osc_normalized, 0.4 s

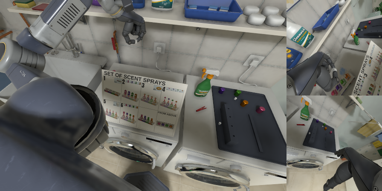R 344 -342 255, 0 0 -100, 100 0 0, 96, tips 15 -12 123, 21 106 124, 4 106 125, -13 107 122, -28 104 102. L 448 378 404, 0 0 -100, -99 16 0, 2, tips 18 -34 106, 18 -57 108, 7 -45 62, -10 -43 56, -22 -41 51. Base. Head 39 52. Camera 91 47 675, 48 39 -79, 63 -78 0

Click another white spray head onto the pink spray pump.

[-0.002, 0.003, 0.002, 0.000, 0.000, 0.000, -1.00, 0.000, 0.000, 0.000, 0.000, 0.000, 0.000, 0.000, 0.000, 0.000, 0.000, 0.000, 0.000, 0.000, 0.000, 0.000, 0.089, 0.406, -0.390, 0.000, -0.006, 0.081, 0.99, -0.008, 0.002, -0.004, 0.000, 0.000, 0.000, 0.000, 0.000, 0.000, 0.000, 0.000, 0.000, 0.000, 0.000, 0.000, 0.000, 0.000, 0.000, 0.000, 0.000]
